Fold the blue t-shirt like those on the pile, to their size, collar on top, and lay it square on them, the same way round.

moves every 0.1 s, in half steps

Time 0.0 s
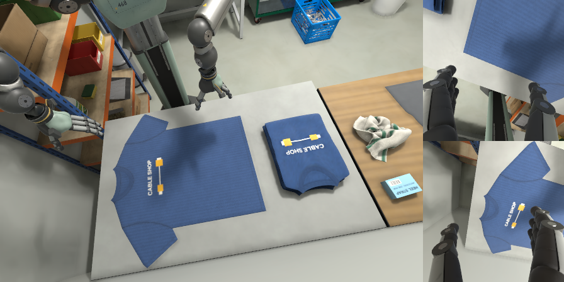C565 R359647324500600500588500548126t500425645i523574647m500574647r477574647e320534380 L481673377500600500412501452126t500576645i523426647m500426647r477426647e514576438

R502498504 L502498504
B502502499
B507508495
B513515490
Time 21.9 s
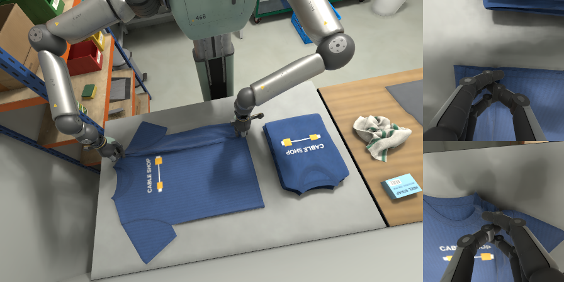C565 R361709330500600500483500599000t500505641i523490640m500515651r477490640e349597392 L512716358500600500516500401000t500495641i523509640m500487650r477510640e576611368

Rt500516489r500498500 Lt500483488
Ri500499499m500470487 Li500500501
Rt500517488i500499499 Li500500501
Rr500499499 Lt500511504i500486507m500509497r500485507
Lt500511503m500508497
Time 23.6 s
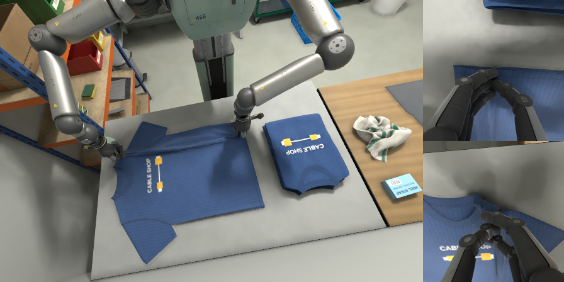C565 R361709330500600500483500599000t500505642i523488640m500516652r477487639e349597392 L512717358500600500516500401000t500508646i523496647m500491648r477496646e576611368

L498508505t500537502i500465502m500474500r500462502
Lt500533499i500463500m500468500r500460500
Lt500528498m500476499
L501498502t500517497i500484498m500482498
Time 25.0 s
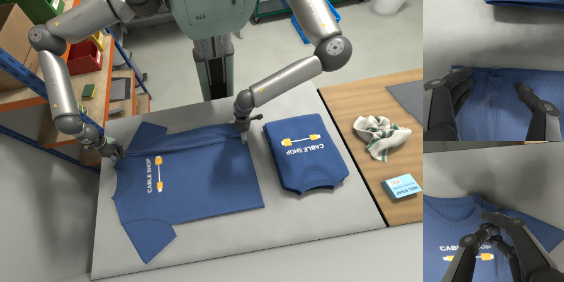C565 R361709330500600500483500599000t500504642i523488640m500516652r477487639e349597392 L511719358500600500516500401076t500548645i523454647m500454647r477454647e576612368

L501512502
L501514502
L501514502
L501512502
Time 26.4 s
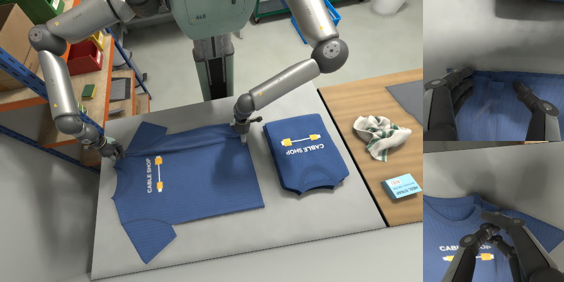C565 R361709330500600500483500599000t500505642i523488640m500515652r477487639e349597392 L511723358500600501516501401072t500545645i523455646m500455646r477454646e575615369

Lt500489499i500507500m500508500r500508500
Lt500491499i500508500m500509500r500510500
Lt500492500i500507500m500509500r500510500
Lt500493500i500507500m500509500r500509500
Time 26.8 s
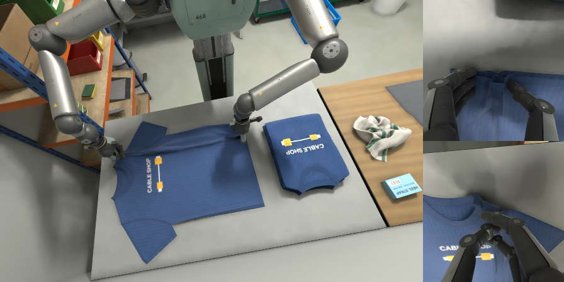C565 R361709330500600499483501599000t500506642i523488640m500516652r477487639e349597392 L511723359500600501516501401056t500534644i523462646m500460646r477460646e575615369

Li500506500m500508500r500508500
Li500506500m500507500r500508500
Lt500498500m500506500
Lt500497500i500505500m500506500r500507500
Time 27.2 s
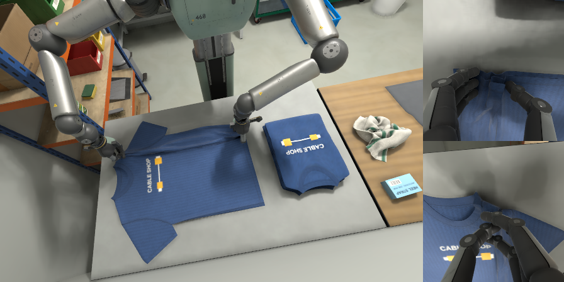C565 R361709330500600499483501599000t500505642i523488640m500515652r477487639e349597392 L511723359500600501516501401048t500530644i523466646m500465646r477464646e575615369

Lt500496500i500505500m500507500r500507500
Lt500495499r500507500
Lt500492498i500506499m500508499r500508499
Lt500492498i500506499m500508499r500509499
Lt500492498i500506499
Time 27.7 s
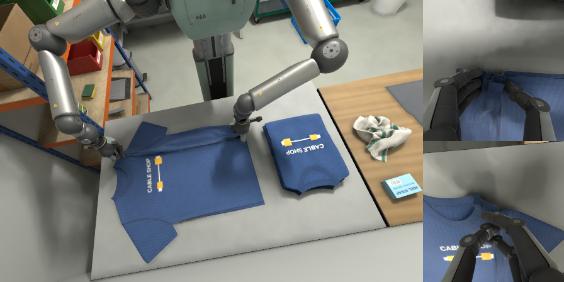C565 R361709330500600499483501599000t500505642i523488640m500516652r477487639e349597392 L511723359500600501516501401038t500526643i523471646m500470646r477468646e575615369

Lt500494499i500505500m500506500r500508500
Lt500495499i500504500m500506500r500507500
L504504500497498499500t500495500i500504500m500506500r500507500
Li500504500m500506500r500507500
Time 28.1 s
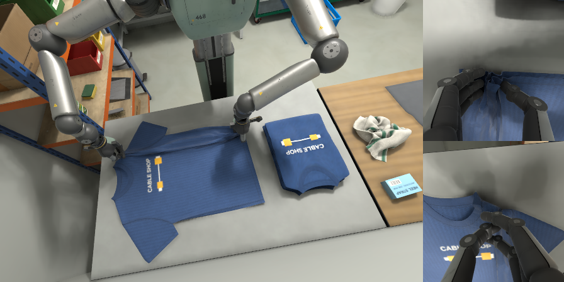C565 R361709330500600499483501599000t500505642i523488640m500515652r477487639e349597392 L511724359500600501516501401028t500520642i523476646m500475646r477473646e575615369

Lt500496500i500504500m500505500r500507500
Lt500495499i500504499m500505499r500507499
Li500504499m500505499r500507499
Lt500495499m500505499
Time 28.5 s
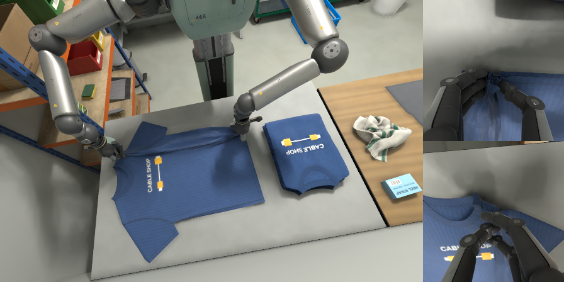C565 R361709330500600499483501599000t500505642i523488640m500515652r477487639e349597392 L511724359499600501517501401020t500517643i523480645m500479645r477478646e575615369

Li500503500m500505500r500505500
Lr500505500
Lt500497499i500503500m500504500r500505500
Lt500497499i500503500m500504500r500505500
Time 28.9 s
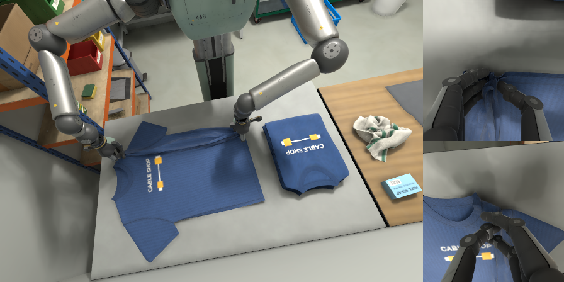C565 R361709330500600499483501599000t500506642i523488640m500516652r477487639e349597392 L511724359499600500517501401014t500514642i523484645m500482645r477481645e575615369

Lm500504500
Lt500496500i500502500r500504500
Li500502500m500504500r500504500
Lt500496499m500504499r500504499
Lt500496499i500503500m500505499r500505499
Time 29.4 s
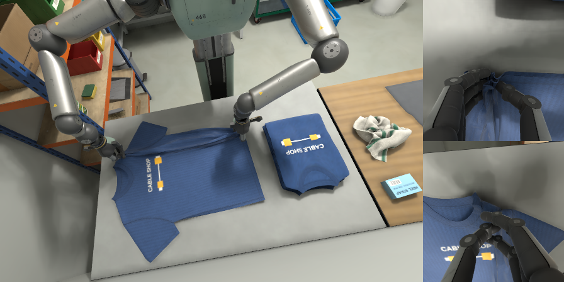C565 R361709330500600499483501599000t500505642i523488640m500515652r477487639e349597392 L511724359499600500517501401010t500512642i523486645m500483646r477484646e575615369

L504506498r500505499
Lm500505499
Lt500496499
Li500502499m500506499
Lr500503499
hold
Lr500504500
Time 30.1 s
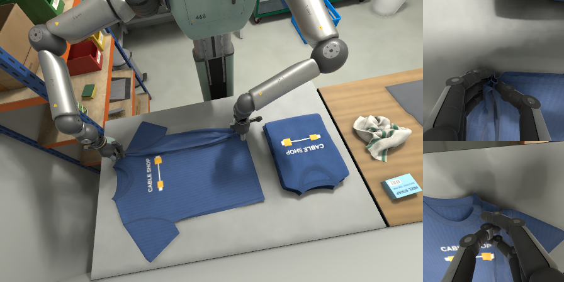C565 R361709330500600499483501599000t500505642i523488640m500516652r477487639e349597392 L511724358500600500517501401009t500510642i523488645m500484645r477486645e575615369

hold
hold
R501506506t500513490i500504502m500474488r500504502 Lt500496499m500506499r500503499
R500512509t500497499i500521507m500493495r500521507 Li500502500
R501518511t500470504i500535507m500516497r500535507
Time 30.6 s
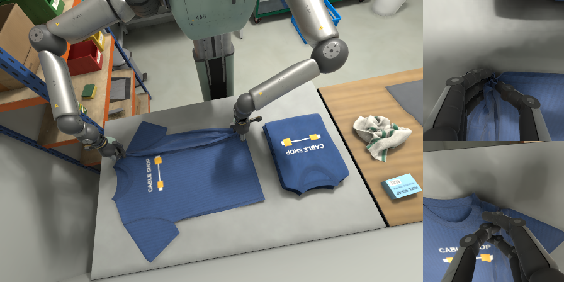C565 R361711331500600500483500599000t500504641i523492642m500515651r477492641e349598392 L511724358500600500517501401008t500510642i523488645m500484646r477487645e575615369

R500520512t500463504i500538505m500520495r500538505 Lr500503499
R500522512t500463503m500522497 Lm500506499
R500520512t500476500i500519500m500513498r500519500
R501518511t500487498i500511500r500512500
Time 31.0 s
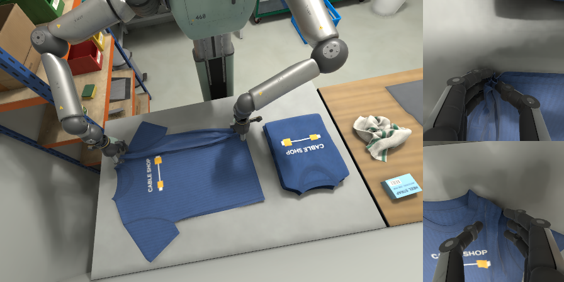C565 R360716333500600500483500599048t500468646i523529647m500534647r477528647e349599392 L511724358500600500517500401008t500510643i523489645m500484646r477487645e575615369

R500514509i500507500m500502500
R501506506t500497499
hold
hold
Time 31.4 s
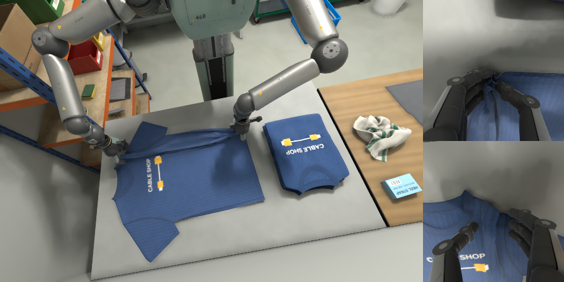C565 R360718334500600500483500599056t500463645i523535647m500536646r477535647e349599392 L511724358500600500517500401008t500510643i523489645m500484646r477487645e575615369

R501498502
R501504502
R501508502
R503510501
R503512501
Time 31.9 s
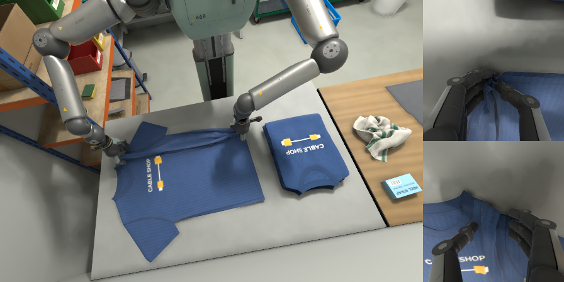C565 R360720334500600499483501599056t500462645i523535647m500536646r477535647e350600391 L511724358500600500517500401008t500510643i523489645m500484646r477487645e575615369

R501514502
R501514502
R501512502
R504510503
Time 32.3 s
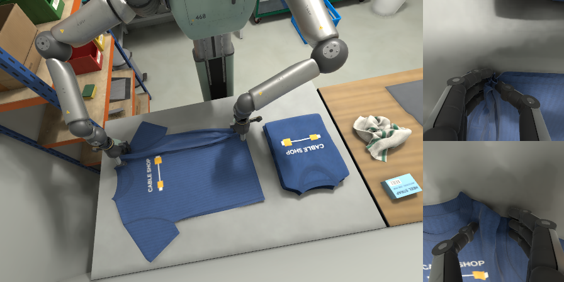C565 R360723334500600500483500599056t500463645i523535647m500536646r477535646e350602390 L511724358500600500517500401008t500510643i523489645m500484646r477487645e575615369

Lt500495498
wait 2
Rt500501500
Rt500505499i500497499m500498500r500498500
Rt500509499i500495499m500495500r500496500
Rt500512498i500494499m500494499r500494499
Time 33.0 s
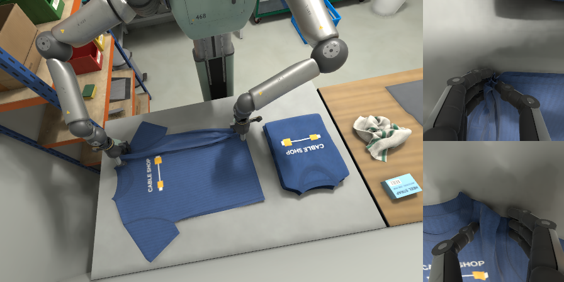C565 R360723334500600500483500599054t500464644i523533646m500536646r477535646e350602390 L511724358500600500517500401008t500510642i523489645m500484646r477487645e575615369

Ri500495500m500493500r500494500
R503506501t500510499i500495500m500493500r500493500
Rt500508499i500495500m500493500r500493500
Rt500507499i500496500m500493500r500493500
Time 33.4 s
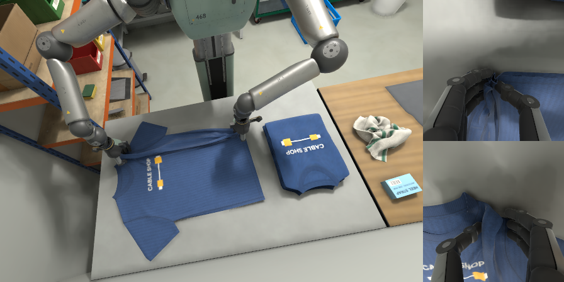C565 R360723335500600500483500599040t500474643i523527646m500532646r477531646e350602390 L511724358500600500517500401008t500510642i523489645m500484646r477487645e575615369

R502506499t500506499i500496500m500492500r500492500
Rt500506499i500496500m500492499r500492500
Ri500496499m500492499
Rt500505499i500496499m500493499r500493499
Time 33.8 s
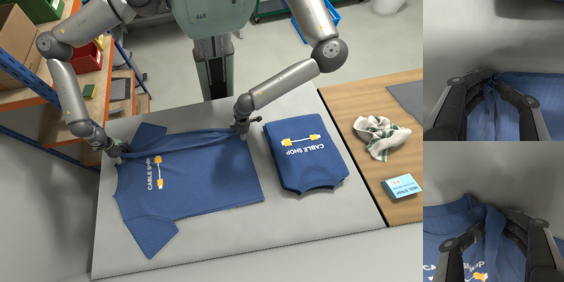C565 R360723335500600501483499599032t500478643i523524646m500527646r477528646e351602390 L511724358500600500517500401007t500510642i523489645m500484646r477487645e574615369

Rt500505500m500494500r500492500
Rt500505499i500497500
Rm500496500r500493500
Rt500504499i500497500m500496499r500493499
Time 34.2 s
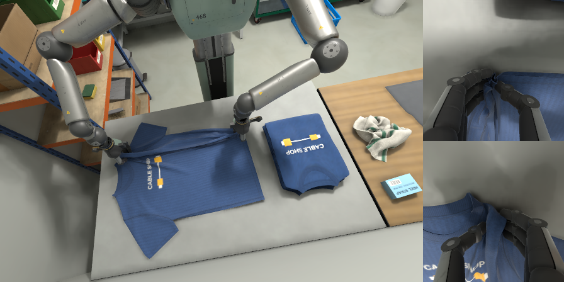C565 R360723335500600500483500599023t500482643i523520645m500522646r477525646e351602390 L511724358500600500517500401007t500510642i523489645m500484646r477487645e575615369

Rt500504499i500497500m500496499r500493499
Rm500496500r500493500
Ri500498500
Rt500503499i500498500m500497500r500494500
Rt500504500i500498500m500497500
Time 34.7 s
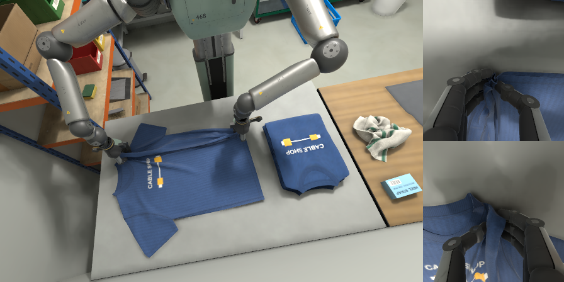C565 R360723335500600500483500599016t500485642i523516645m500518645r477520645e351602390 L511724358500600500517500401007t500510642i523489645m500484646r477487645e575615369

Ri500498500m500497500
Rm500497500r500495500
Rt500503499i500498500m500496500r500494500
Rt500503499i500498500
Rt500504499i500498500m500496500r500495500
Ri500498500r500495500
Ri500498500
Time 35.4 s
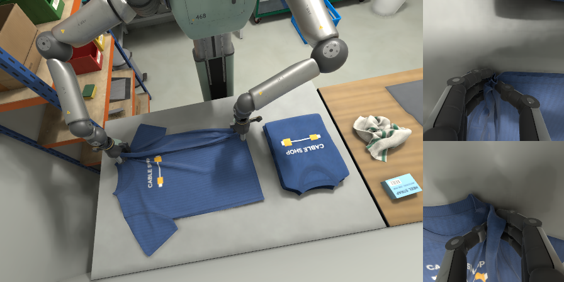C565 R360723335500600500483500599008t500489642i523512645m500515645r477515645e350602390 L511724358500600500517500401007t500510642i523489645m500484646r477487645e574615369

Rt500503500i500498500m500497500r500495500
Ri500498500
Rt500503499m500496499
Rt500504499i500498500r500496500
Ri500498500r500496500
Rm500497500
Rt500504499i500498500m500496500r500496500
hold
Rr500496499
Ri500498499m500495499r500496499
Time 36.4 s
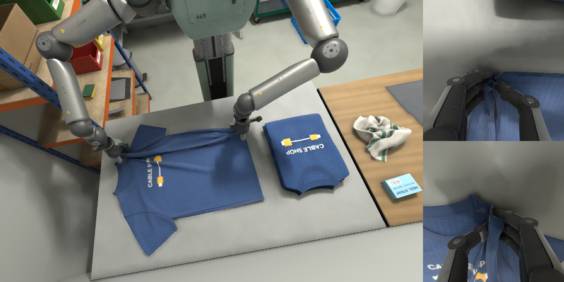C565 R360723335500600500483500599004t500491642i523509645m500513646r477512645e350602390 L511724358500600500517500401007t500510642i523489645m500484646r477487645e574615369

Rt500504498
Rr500497500
Ri500499500
hold
R501500497 L504500498
R502490495t500504499 L504490495497500499500
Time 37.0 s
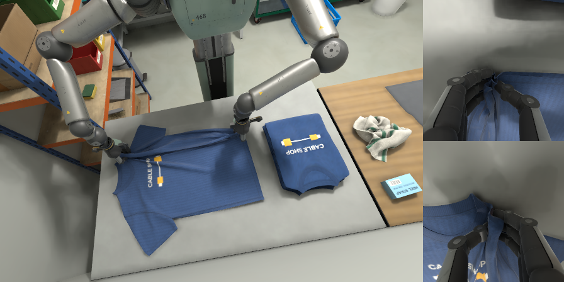C565 R360723334500600500483500599003t500491642i523508645m500512646r477509645e350602390 L511723358500600500517500401007t500510642i523489645m500485646r477487645e575615369

R502478492497500499500i500499500 L503478494i500502500m500506499r500503500
R502468492t500505499m500495499 L503470494497500499500
R503464494496500500500i500499500r500498500 L506466494497500499500m500506498r500503499
R504462491t500505498r500498499 L505464493497500499500t500495498m500506498r500503499
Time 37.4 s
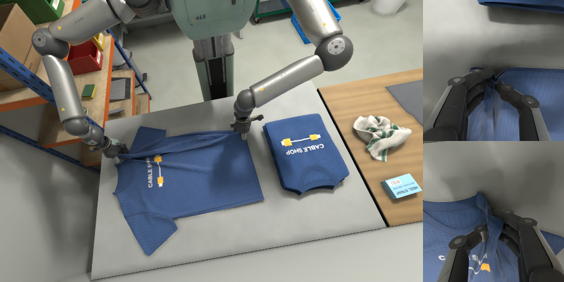C565 R360716332500600498483503599003t500492643i523507645m500512646r477509645e349600392 L512717356500600498517498401006t500509642i523490645m500486646r477489645e576612368

R503460489i500498500m500494498r500497499 L504462491497500499500r500503499
R504460486498500501500t500506498 L505460488i500502499m500506498
R503460485497500499500 L504458486497500499500
R505456484497500499500m500493498 L504458486
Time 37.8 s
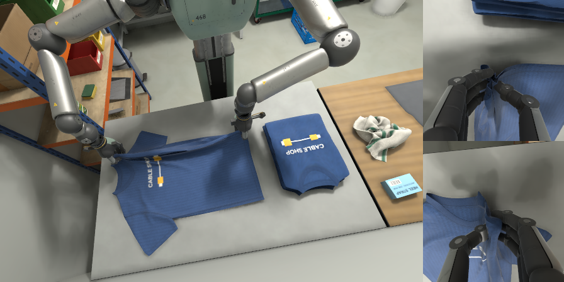C565 R361708328501600496483504598003t500492643i523505645m500512646r477508645e348597393 L512708353501600496516496401006t500509642i523491645m500486646r477489645e577607367

R505454484496500500500 L506456485497500499500e502462492
R504454482i500499500r500497500 L507454485496500500500i500501500e499448489
R504454482497500499500 L505454484e497448490
R505452479t500506497r500497499 L504454482497500499500e499458494
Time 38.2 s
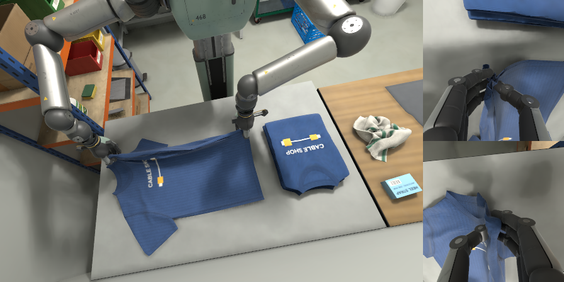C565 R362698324501600493483507598003t500492643i523505645m500512647r477507646e348594394 L513698348501600494517494402006t500509642i523491645m500486646r477489645e578597365

R505454479497500499500t500507497i500499500m500492498 L506454481497500499500e501468497
R506454478496500500500 L507454480497500499500e501462497
R506452478496500500500 L507454480496500500500e497448495
R505450477496500500500e503504494 L506452478496500500500e494448497
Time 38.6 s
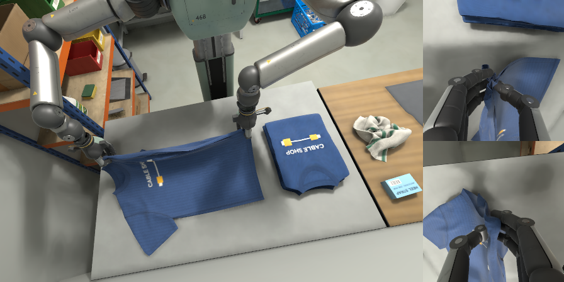C565 R363688318501600491483509598002t500492643i523504645m500512647r477507645e348593393 L514688343501600491517491402006t500509642i523491645m500486646r477489645e578587365

R504452475497500499500r500497499e506496485 L506454478497500499500e498460501
R505456477497500499500 L505456477497500499500
R506454474496500500500 L507456476496500500500
R507458476 L507456476496500500500e496468502
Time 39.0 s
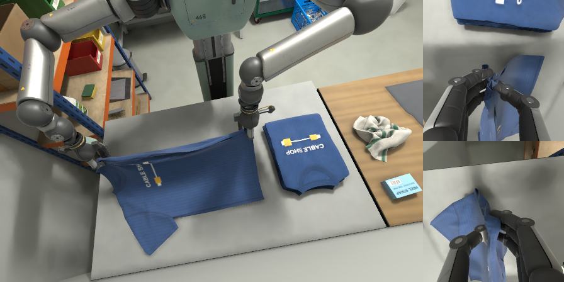C565 R364678312502599488483512598002t500492644i523504645m500512647r477506645e349592391 L515678337502599489517488402006t500509642i523491645m500486646r477489645e579579365

R507458476497500499500 L505458477497500499500e489454501
R507458476496500500500m500492497 L505460477497500499500e488452502
R505460477496500500500 L506462478495500498500
R505460477 L506462478
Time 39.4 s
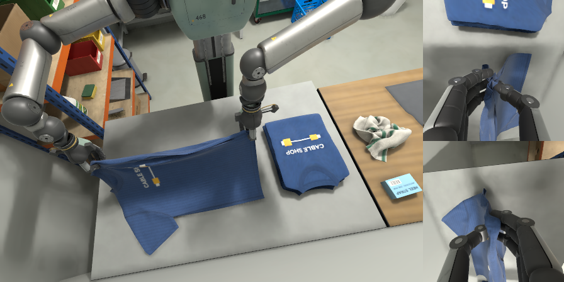C565 R365670306502599486483515597002t500492644i523504645m500512647r477506645e350591388 L516670332503599486516485402006t500509642i523491645m500486646r477489645e577570366

R505464477497500499500 L506464478497500499500
R506466478497500499500 L506466478497500499500e495476503
R506468478 L506470481e491466505
R504470482496500502500 L507472483497500499500e489466506
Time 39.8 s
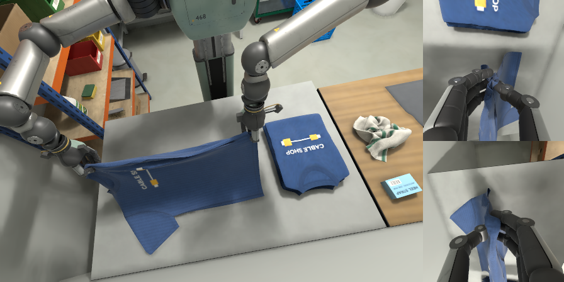C565 R366663300503599484483516597002t500492644i523504645m500512647r477506645e352590384 L517663326503599484516484403006t500509642i523491645m500486646r477489645e576564367

R505474484496500500500 L505474484e493478504
R504476486 L506476485497500499500e495484503
R504482491e507482485 L504484491
Re504488491 L503492496
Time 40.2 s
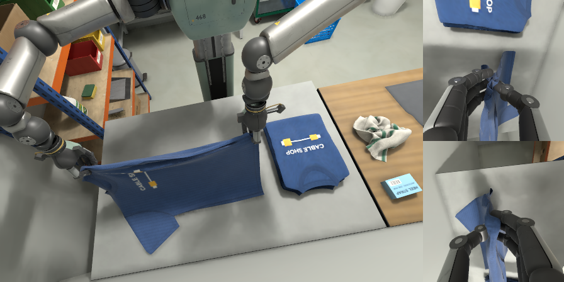C565 R366659297503598483483518597002t500492644i523504645m500512647r477506645e353587381 L518659323503598483516483403005t500509642i523491645m500486646r477489645e575560368

hold
R502498504 L502498504498500501500
hold
hold
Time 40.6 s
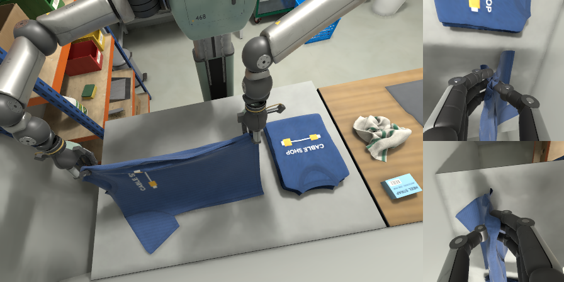C565 R366659297503598483483518597002t500492644i523504645m500512647r477506645e353586381 L518659323503598482516482403005t500509642i523491645m500486646r477489645e576560368

hold
hold
hold
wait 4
R501506506 L503508505
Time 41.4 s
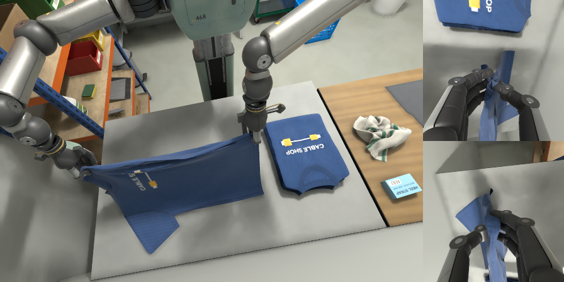C565 R366659297503598483483518597002t500492644i523504645m500512647r477506645e353586381 L518659323503598482516482403005t500509642i523491645m500486646r477489645e576560368

R500518509498500501500 L502520508
R500524509 L501526511
R499526510497500499500 L500526512498500501500
R500526512 L500528512
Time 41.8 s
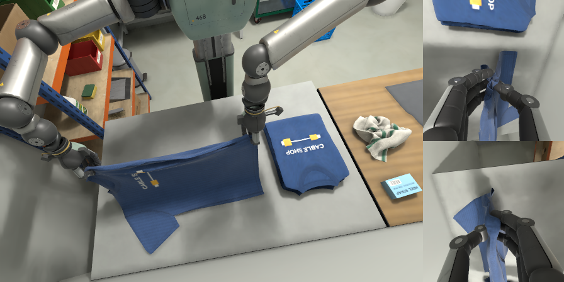C565 R366664298503598482483519597002t500492644i523504645m500512647r477506645e352588383 L518664324503598482516482403005t500509642i523491645m500486646r477489645e576563367

R501528515497500499500 L500530513497500499500
R501530515 L500530513
R500532516497500499500 L500532516497500499500
R498532517 L498532517
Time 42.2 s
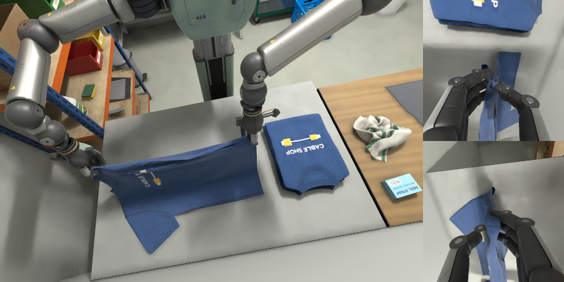C565 R366673302504598480483520596002t500492644i523504645m500512647r477506645e350589387 L517673327504598480516480403005t500509642i523491645m500486646r477489645e575567366

R497530520497500499500 L499532519498500501500
R498532522496500500500 L500534521496500500500
R501530522495500498500 L499532523493500499500
R500530525495502498500 L498530526493500499500
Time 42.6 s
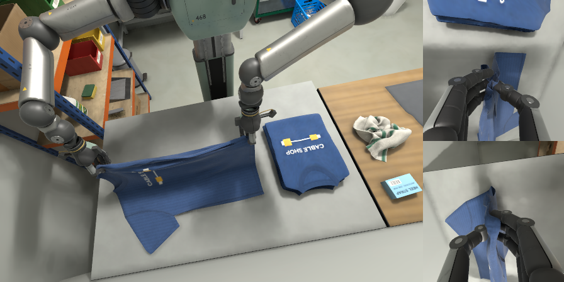C565 R365680306504597477483523596002t500492644i523504645m500512647r477506645e348590391 L517680331504597477516477404005t500509642i523491645m500486646r477489645e575572365

R496530527493500499500 L496530527493500499500
R496530530493500499500 L497532529493500499500
R497530531492500498500 L498532530495500498500e487518493
R497528531492500498500 L497530531495500498500m500506498e485518493
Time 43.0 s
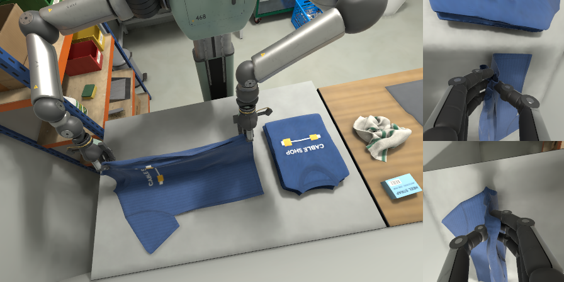C565 R364687311505596473484528595002t500492644i523504645m500512647r477506645e346590398 L516686336505596473516473405005t500509642i523491645m500486646r477489645e573577364

R496528534493500499500 L496530534493500499500e485522493
R498528533493500499500 L496530534493500499500
R497528536495500498500 L497530536493500499500
R495526537494500497500 L497528536493500499500
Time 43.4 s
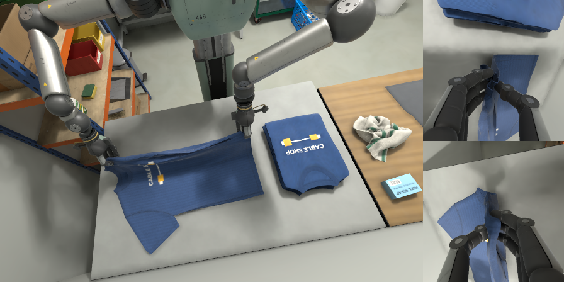C565 R363694318506594468484533593002t500492644i523504645m500512647r477506645e344588405 L514694344506594467516467407005t500509642i523491645m500486646r477489645e570582362

R495528537492500498500 L496528539493500499500
R497526536493500499500 L497528536493500499500
R495526537493500499500 L497528536493500499500
R497526536493500499500 L496526534493500499500
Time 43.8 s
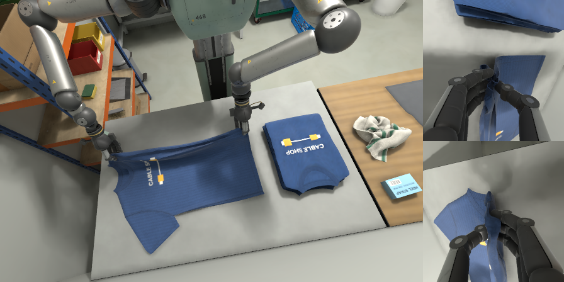C565 R362700325506593463484537591002t500492644i523504645m500512647r477506645e343586410 L513700351506593463515463408005t500509642i523491645m500486646r477489645e566588361

R496524534493500499500 L496526534495500498500
R496524534495500498500 L497526536495500498500
R497524536495500498500 L497524536495498498500
R497522536495500498500 L495524537496498500500
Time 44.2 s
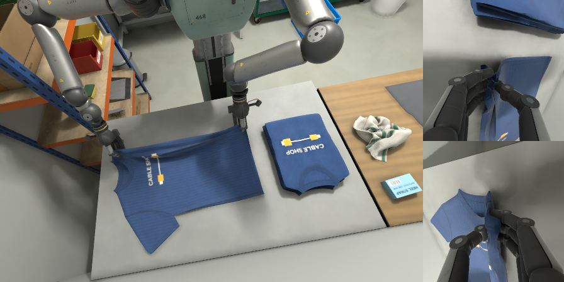C565 R360706333507591459485542589002t500492644i523504645m500512647r477506645e343585413 L512706359507591459515458410005t500509642i523491645m500486646r477490645e559595360

R494522535495500498500 L496522534495500498500e464528497
R496520534495500498500 L498520533493500499500e461526499
R498520533495500498500e496504509 L496520534
R497518531496500500500 L497520531496500500500
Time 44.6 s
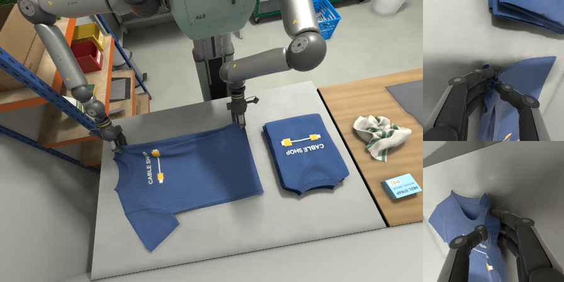C565 R359712340508589455485545588002t500492644i523504645m500512647r477506645e342585415 L510711366507589456515455412005t500509642i523491645m500486646r477490645e552602360

R496516530496500500500 L497520531495500498500
R497516531496500500500 L498516530495500498500
R497514529495500498500 L497514529r500502499
R499514528495500498500 L496514527497500499500
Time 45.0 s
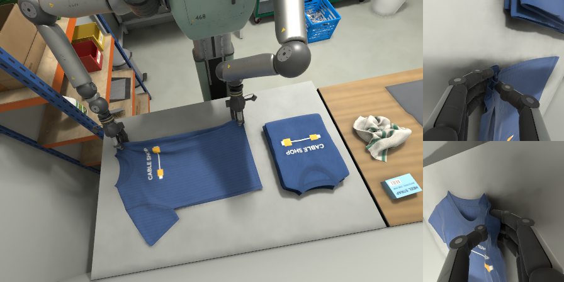C565 R358715346508587452485549586002t500492644i523504645m500512647r477506645e342585416 L510715372508588453515452413005t500509642i523491645m500486646r477490645e545609361

R497512524 L497512524495500498500
R496510523497500499500 L499512523
R498508522 L500510521497500499500
R500502513498500501500i500499499 L500504513
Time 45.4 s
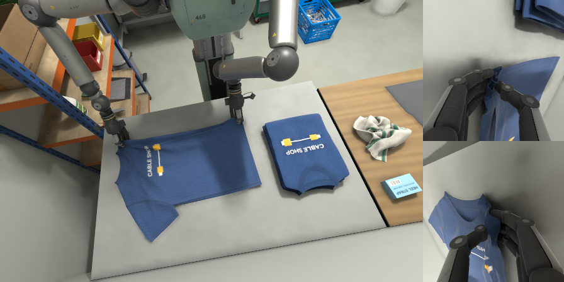C565 R357718350509587451485550585002t500492644i523504645m500512647r477506645e342585416 L509718376508587451514450414005t500509642i523491645m500486646r477490645e539614363

L501500506
hold
hold
R501498502
hold
R501498502
hold
R501498502
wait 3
Rt500501498i500506501m500498498r500503500 Lt500501500i500497500m500502499r500498500
